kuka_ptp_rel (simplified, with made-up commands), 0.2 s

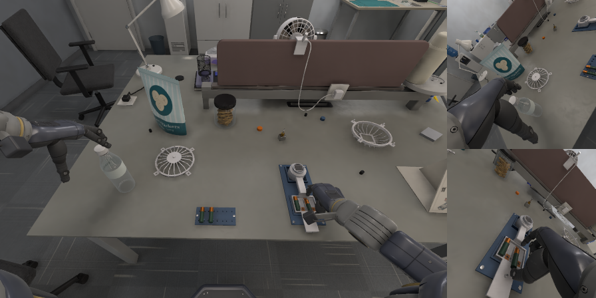R joints 101 63 -122 123 17 -47 49, 396 -286 36, 14 -1 -99, 99 -1 14, 37, tips 14 12 125, 15 84 125, 6 45 63, -10 43 56, -22 42 51. L joints 78 63 -47 111 79 -101 -7, 408 337 254, 0 0 -100, -91 42 0, 96, tips 15 12 123, 21 -106 124, 4 -106 125, -13 -107 122, -28 -104 102. Torso joints 515. Base. Head 0 48. Camera 111 0 625, 67 0 -74, 0 -100 0

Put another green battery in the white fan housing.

R: PTP_REL {A1 1.73, A2 -0.16, A3 -2.37, A4 0.10, A5 -5.70, A6 3.25, A7 3.41}
R: GRIP(38.1)
R: SET_index({index_x 0.1, index_y -1.2, index_z -0.5})
L: PTP_REL {A1 -0.06, A2 -0.01, A3 -0.07, A4 -0.07, A5 -0.08, A6 0.05, A7 -0.02}
